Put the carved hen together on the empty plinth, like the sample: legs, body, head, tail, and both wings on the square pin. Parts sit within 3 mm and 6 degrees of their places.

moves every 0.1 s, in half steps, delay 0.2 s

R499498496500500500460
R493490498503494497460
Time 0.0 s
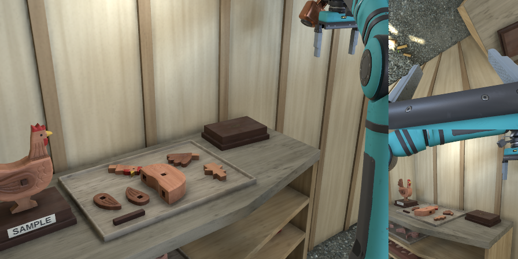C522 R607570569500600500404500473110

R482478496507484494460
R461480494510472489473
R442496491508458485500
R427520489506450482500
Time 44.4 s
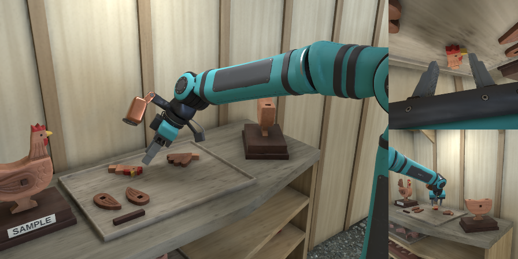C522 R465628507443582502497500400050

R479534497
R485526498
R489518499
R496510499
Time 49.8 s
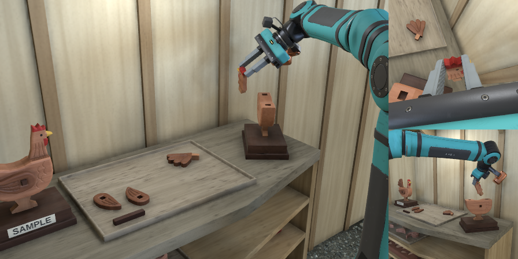C522 R537578556424564506467453582028

R560474538451534511500
R553480534451532509500
R543488528455526508500
R534498520458522507500
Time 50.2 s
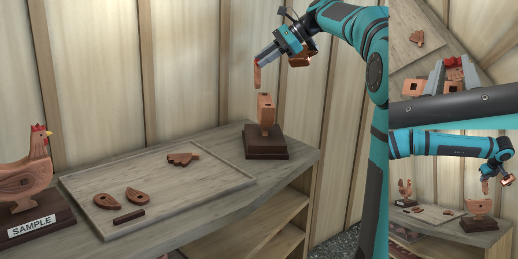C522 R548573563421561505489478597028

R522508513467516507500
R512516507472512505500
R505518503482506503500
R502514499
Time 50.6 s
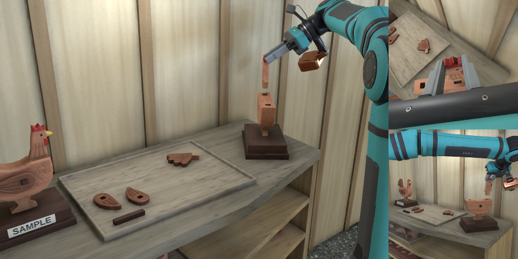C522 R554573567418558501502501600028

hold
hold
hold
hold
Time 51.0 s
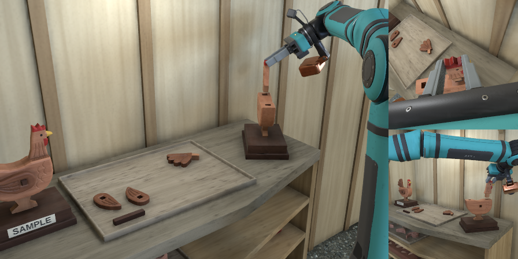C522 R555576567418557499504507600028

hold
R497498497
R495498495
hold
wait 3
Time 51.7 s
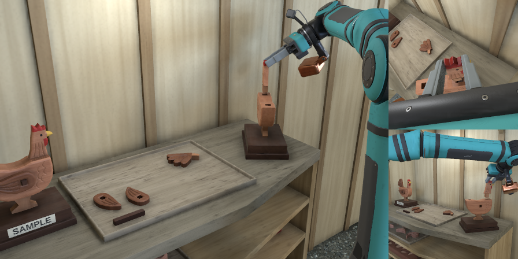C522 R554576567418557499504507600028

R499500498
R499504498500502500500
R501508498
R501508496
R499506496
R499506498
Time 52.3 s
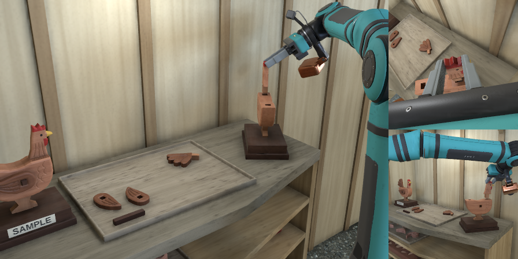C522 R554577567418557500505507600028

R499506498
R499506498
R499508496
R499510496
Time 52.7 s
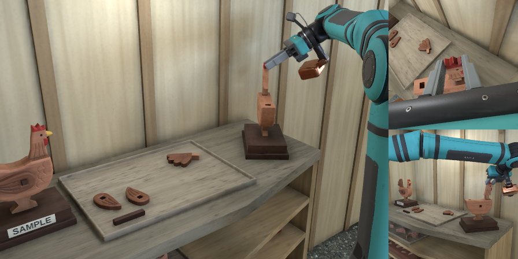C522 R555579567418557500505507600028

R499514496
R499514498
R499516498
R499514498
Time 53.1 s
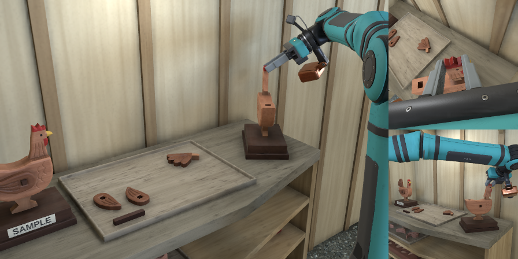C522 R555581567418557500505507600028

R499512498
R499508496
hold
hold
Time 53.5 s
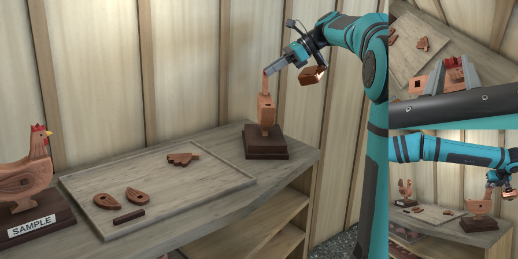C522 R555584567418557500505507600028

hold
R498498499
R498496499500500500515
hold
hold
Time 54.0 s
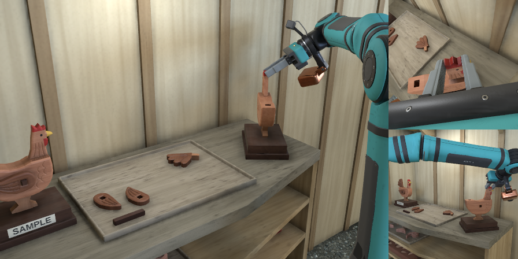C522 R555584567418557500505507600028

hold
hold
R503494497
R510490497
R522480498
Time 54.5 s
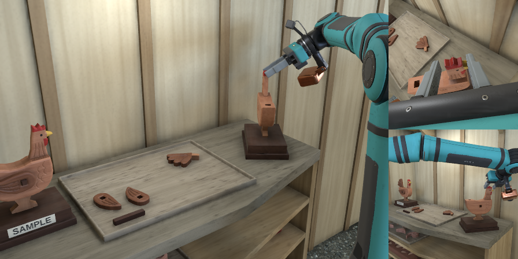C522 R554584567418557500505507600043

R536472496
R551462499
R560458498
R543466499
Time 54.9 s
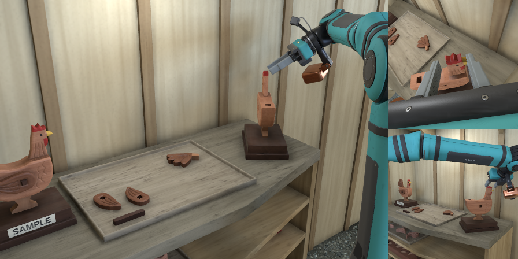C522 R559581567418557500505507600043

R522482498
R503494497
hold
hold
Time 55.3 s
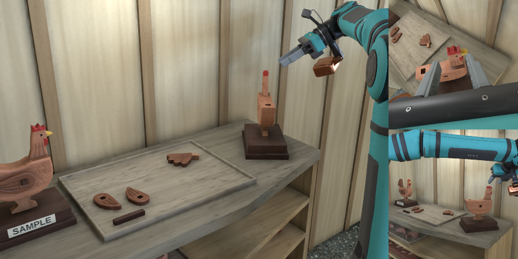C522 R566576567418557500505507600043

R486484487501500498539
R469472477502500493500
R438478461506500484500
R412498449508500475500
R395520441510500468500
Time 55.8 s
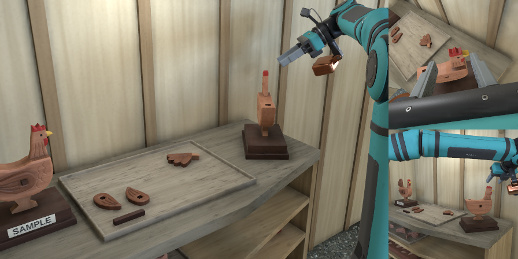C522 R564575566419558500505507600066

R390532436510500466500
R391542434510498466500
R393548433508498467500
R396554435508498467500
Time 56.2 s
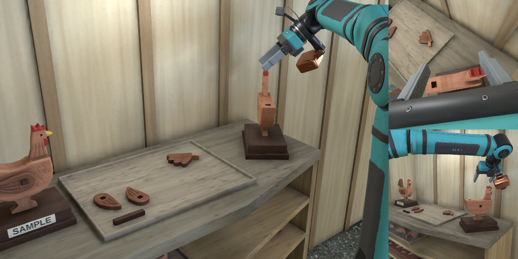C522 R548576557429571503506501600082

R398556436505498465500
R400560436503498466500
R402562435501498467500
R403566439501498467500
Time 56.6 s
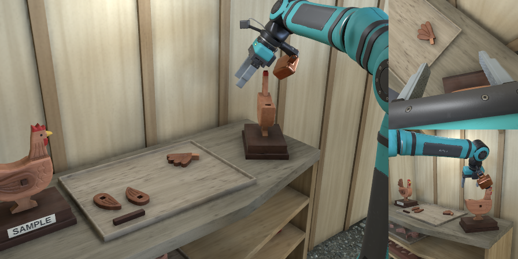C522 R529586546445583505504496600082

R405568441499496465500
R406572442499496465500
R406574444496496464500
R409576448496496464500
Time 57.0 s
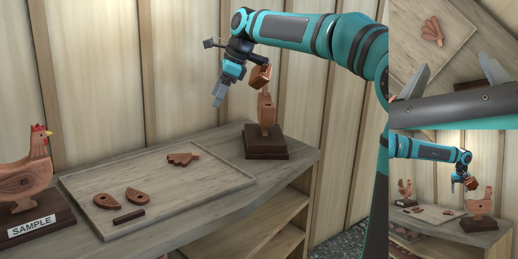C522 R512598536464593505502495600082

R415576453495496466500
R426574462496496468500
R438568469497498472500
R454560477496498478500
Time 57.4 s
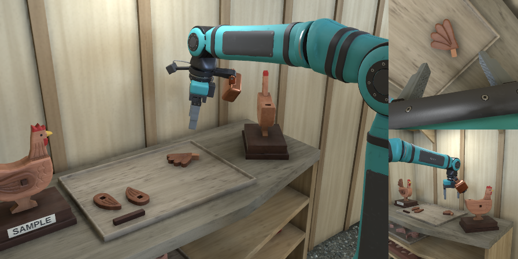C522 R495611527485599503499497600082

R469550486496498486500
R485532492
hold
R499502498500500500500
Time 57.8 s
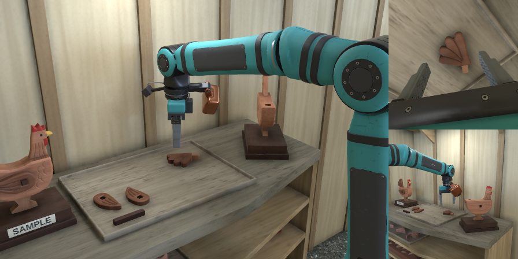C522 R486623523499600500498500600082

hold
hold
hold
hold
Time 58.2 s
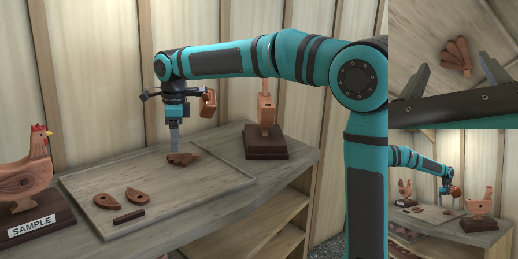C522 R485625523500600500497500600082

R504496499
R506496498
hold
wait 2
R504510499
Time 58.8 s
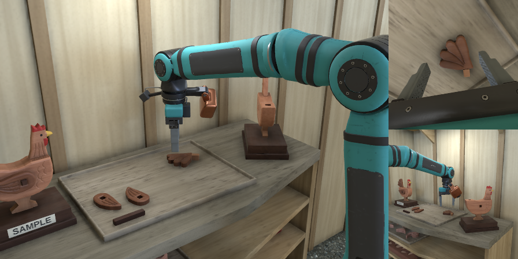C522 R485625523500600500497500600082

R504524499
R504542501
R504548501
R504548499
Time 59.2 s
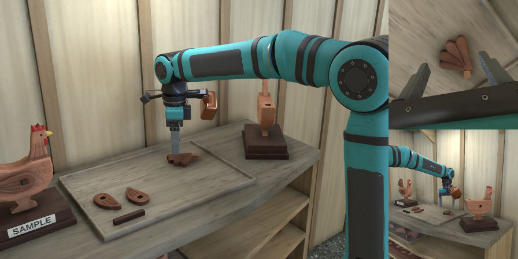C522 R485627523500600500497500600082

R504540499
R504530499
R504522499
R502512499
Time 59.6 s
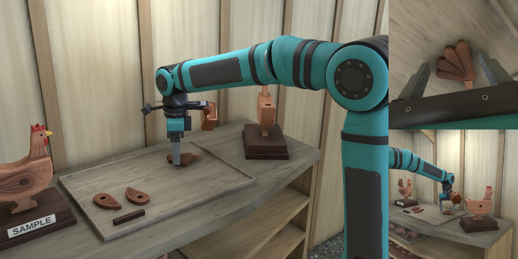C522 R486636523500600500497501600082

R501506498
R501502498
hold
R504498499500500500460
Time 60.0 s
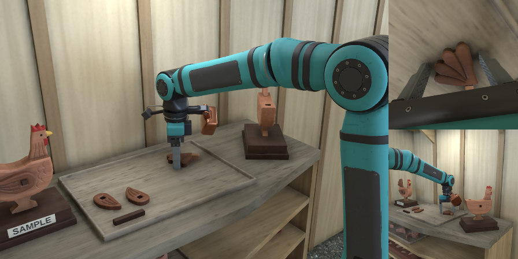C522 R486638523500600500497500600082

R502498499500500500460
R502498499500500500460
R502498499500500500490
R502496499500500500490
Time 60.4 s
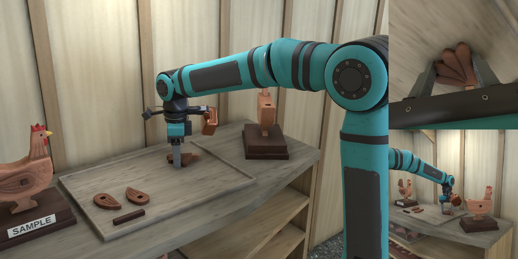C522 R486639523500600500497500600059

R502496499500500500490
R502492499
R503484497
R503474497
R501464498
R502464499
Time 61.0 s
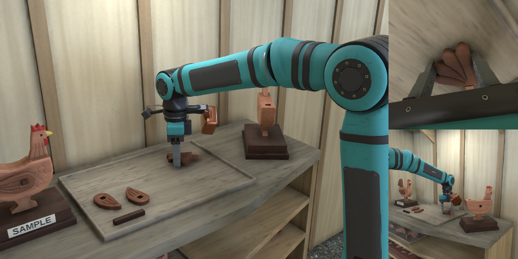C522 R486637523501600500497500600059

hold
hold
hold
hold
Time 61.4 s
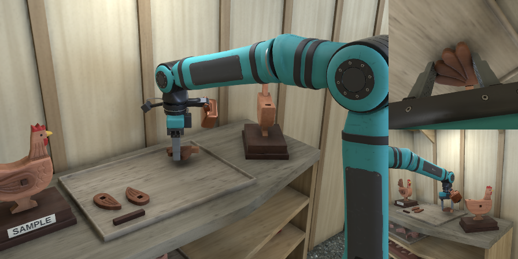C522 R486633523500600500497500600059

R508468500505500505500
R517440502507502511500
R532410502506504521500
R544400503500506531500
R555396504496506540500
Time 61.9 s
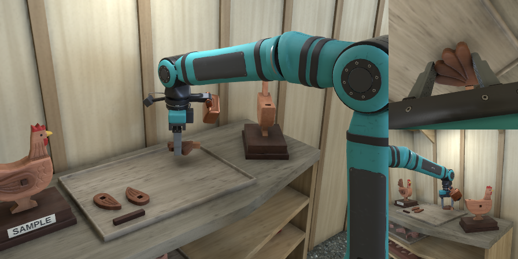C522 R487627523497600502498498600059

R561396502495506545500
R566400501496506549500
R570404500496506549500
R575408501499506550500
